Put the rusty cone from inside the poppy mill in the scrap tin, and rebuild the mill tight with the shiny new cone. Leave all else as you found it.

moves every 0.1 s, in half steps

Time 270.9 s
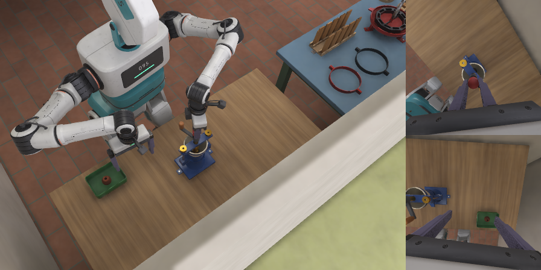C560 R450817400500600500415500447128e376760389 L506823433500600500516500401030e535754502

hold
hold
hold
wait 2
L501510501
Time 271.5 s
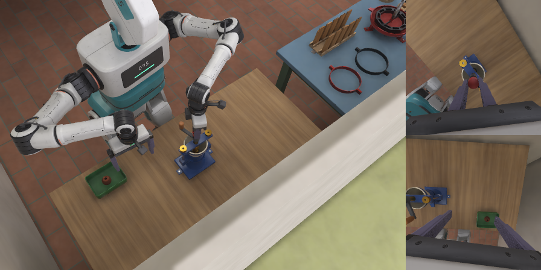C560 R450817400500600500415500447128e376760389 L506823433500600500515500401030e535754502

L501518501
L500520500
L500518500
hold
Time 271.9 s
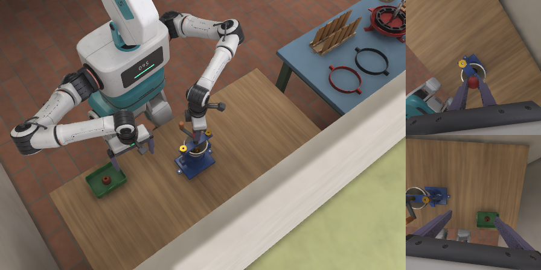C560 R450817400500600500415500447128e376760389 L506827433500600500515500401030e536756502

hold
hold
L500504500500550500500
L500504500500598500500
L500504500500614500500
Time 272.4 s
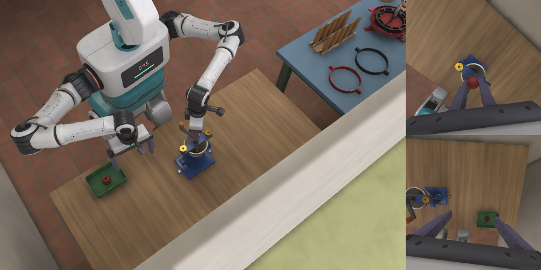C560 R450817400500600500415500447128e376760389 L506827433500600500479500402030e537758502

L500504500500618500500
L501504501501618501500
L501504501501618501500
L501504501500618500500
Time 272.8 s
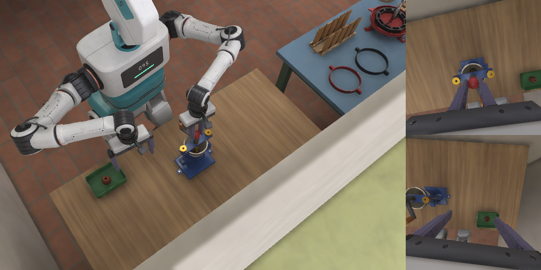C560 R450817400500600500415500447128e376760389 L506827433500600500411500454030e539763501

L501504501500618500500
L501504501500618500500
L501504501500618500500e503512497
L501504501500618500500
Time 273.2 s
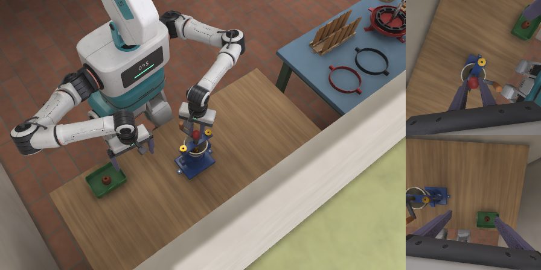C560 R450817400500600500415500447128e376760389 L506827433500600500408500540030e540766500

L501504501500616500500
L501504501500616500500
L501504501500618500500
L501504501500618500500
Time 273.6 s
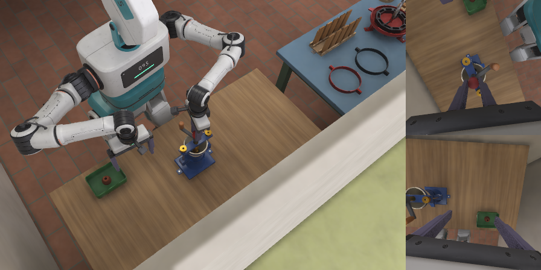C560 R450817400500600500415500447128e376760389 L506827433500600500473500596030e540770500

L501504501500618500500
L501504501500618500500
L501504501500618500500
L501504501500618500500
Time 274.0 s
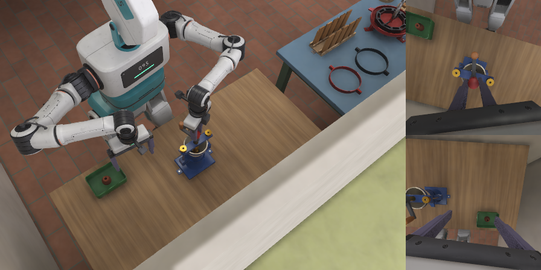C560 R450817400500600500415500447128e376760389 L506827433500600500558500582030e541773499

L501504501500618500500
L501504501500618500500
L501504501500610500512
L501504501500568500500
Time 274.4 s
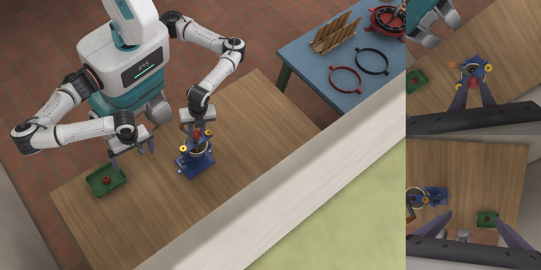C560 R450817400500600500415500447128e376760389 L506827433500600500600500509030e541775498

L501504501500524500500
hold
L501500499500492500500e500492503
L499500499500450500500
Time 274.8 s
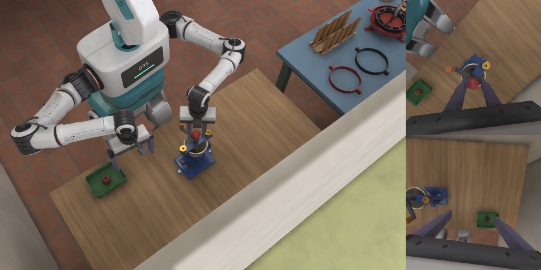C560 R450817400500600500415500447128e376760389 L506828433500600500600500501042e541775498

L500500500500406500500
L500500500500388500500
L500500500500384500500
L500500500500382500500
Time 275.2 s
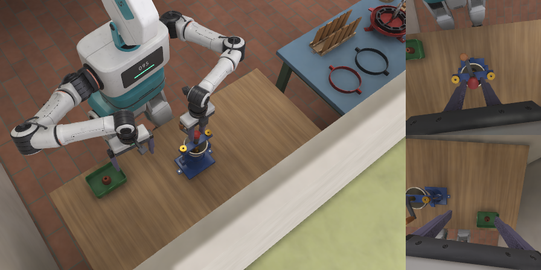C560 R450817400500600500415500447128e376760389 L506828433500600500570500572042e541773499

L500500500500382500500
L500500500500382500500
L500500500500384500500e497482503
L500500500500384500500
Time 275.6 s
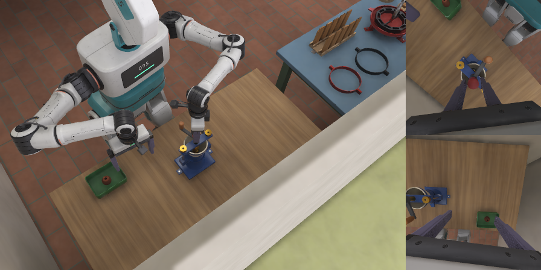C560 R450817400500600500415500447128e376760389 L506828433500600500487500599042e540771499

L500498500500382500500
L500500500500382500500
L501500499500382500500
L500500500500382500500
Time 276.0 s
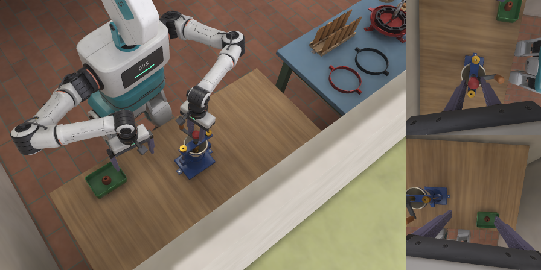C560 R450817400500600500415500447128e376760389 L506828433500600500414500552042e540768500

L500500500499384499500
L500500500499384499500
L500500500500382500500e494476506
L500500500500382500500
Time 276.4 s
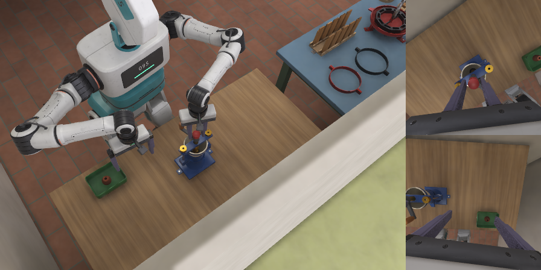C560 R450817400500600500415500447128e376760389 L506828433500600500406500466042e539764501

L500498500500384500500
L500500500500384500500
L500500500500382500500
L500500500500382500500
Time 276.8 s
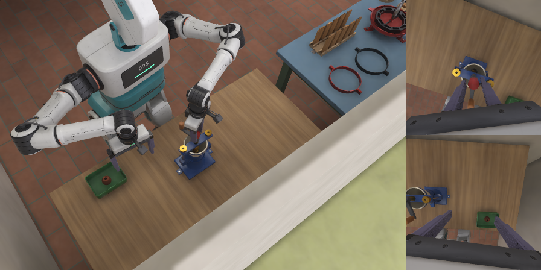C560 R450817400500600500415500447128e376760389 L507828433500600500468500405042e538759502

L499500501500384500500
L500500500500384500500
L500500500500390500460
L499500499500432500460
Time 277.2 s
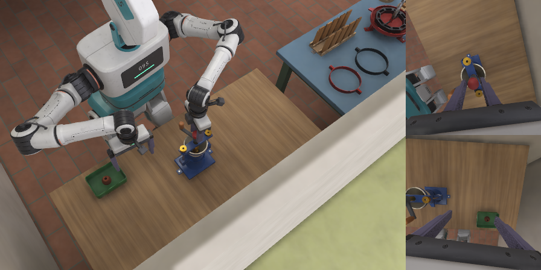C560 R450817400500600500415500447128e376760389 L506828433500600500552500415042e536755502

L500500500500478500460
hold
L500500500500500500461
hold
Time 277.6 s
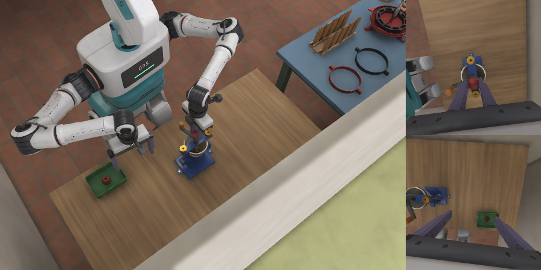C560 R450817400500600500415500447128e376760389 L506828433500600500561500420030e535754502

L500500500500508500500
L500500500500550500500
L500500500500594500500
L500500500500614500500
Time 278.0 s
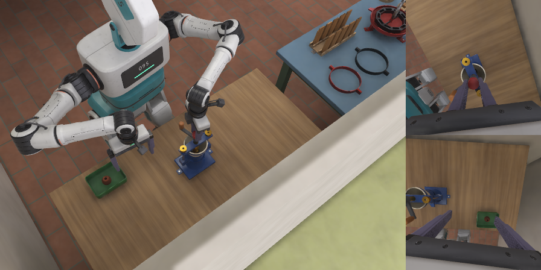C560 R450817400500600500415500447128e376760389 L506828433500600500527500404030e537757502

L500500500500618500500
L500500500500618500500
L500500500500616500500e506516497
L500500500500616500500
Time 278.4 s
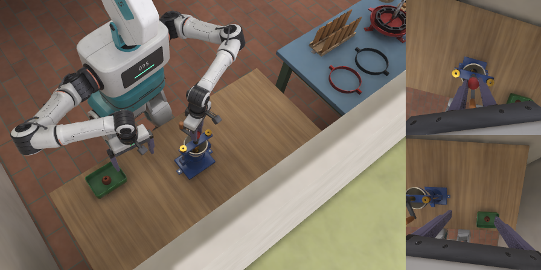C560 R450817400500600500415500447128e376760389 L506828433500600500442500418030e538761501

L500500500500618500500
L501500501500618500500
L501500501500616500500
L501500501500616500500
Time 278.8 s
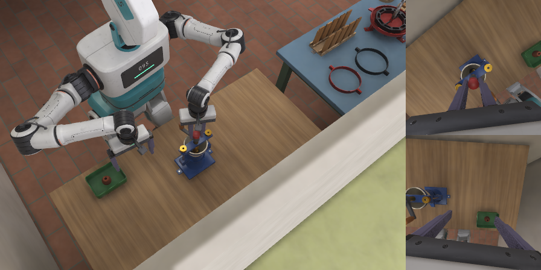C560 R450817400500600500415500447128e376760389 L506828433500600500400500494030e540766500

L501500501500618500500
L501500501500618500500
L501500501500618500500e501508499
L501500501500618500500
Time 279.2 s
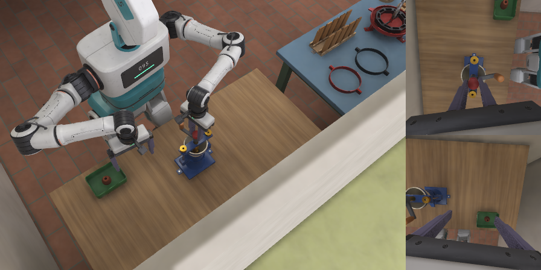C560 R450817400500600500415500447128e376760389 L506828433500600500433500574030e540769500

L501500501500618500500
L503500500500616500500
L503500500500616500500
L503500500500618500500
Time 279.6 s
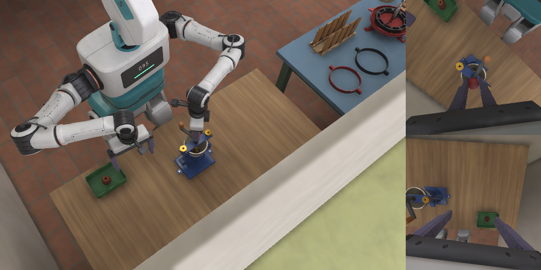C560 R450817400500600500415500447128e376760389 L506828433500600500516500599030e541772499

L503500500500618500500
L503500500500616500500
L503500500500616500500
L503500500500618500500
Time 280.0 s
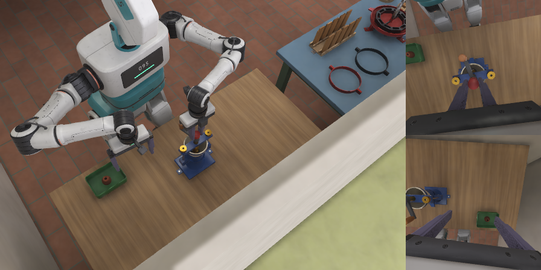C560 R450817400500600500415500447128e376760389 L506828433500600500587500549030e541775499

L503500500500610500512
L501500499500568500500
hold
L501500499500504500500
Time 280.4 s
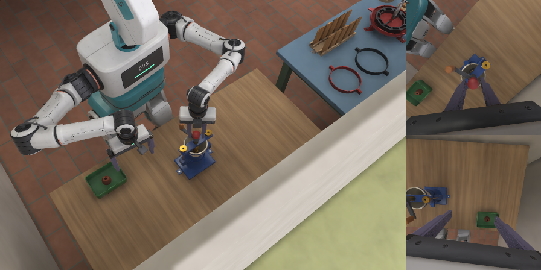C560 R450817400500600500415500447128e376760389 L506828433500600500600500499042e541776498

hold
hold
hold
hold
L500500500500450500500e500488503
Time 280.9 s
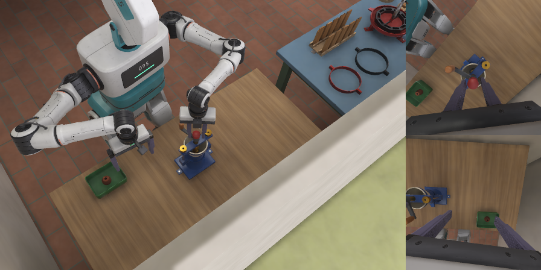C560 R450817400500600500415500447128e376760389 L506828433500600500600500498042e541776498

L500500500500400500500
L500500500500384500500
L500500500500382500500
L500500500500382500500
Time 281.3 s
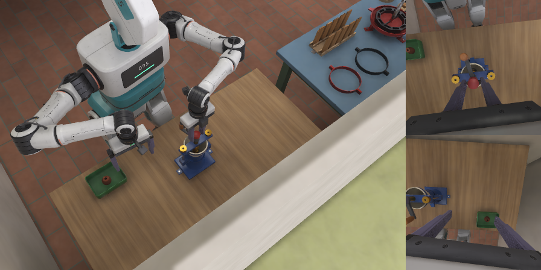C560 R450817400500600500415500447128e376760389 L506828433500600500570500572042e541773499

L500500500500382500500
L500500500500382500500
L500500500500384500500
L500500500500384500500
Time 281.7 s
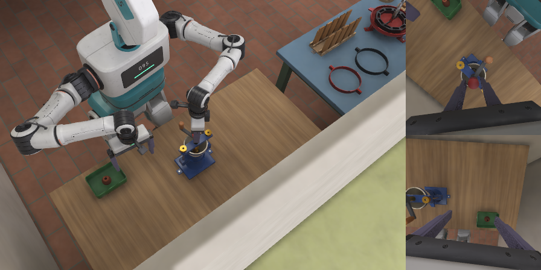C560 R450817400500600500415500447128e376760389 L506828433500600500487500599042e540771499

L500498500500382500500e499480507
L501500501500382500500
L500500500500382500500
L500500500500384500500
